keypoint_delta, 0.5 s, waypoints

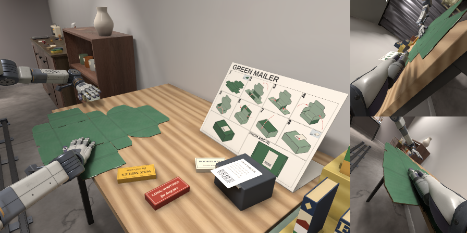R -346 541 696, -9 90 42, -19 -43 88, 30, tips 55 104 75, 27 144 97, 5 153 102, -17 145 97, -40 121 88. L -436 501 1157, 50 82 -28, -42 52 74, 30, tips 56 -104 74, 27 -144 96, 4 -153 102, -17 -142 101, -39 -121 88. Base. Camera 1293, 0 44 90, 100 0 0

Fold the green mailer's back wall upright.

R494516496528493522522488518t500500500i500500500m500499501r500500500l499502497 L503503501500500502500500502t500500500i500500500m500500500r499497496l499498497 B500500500
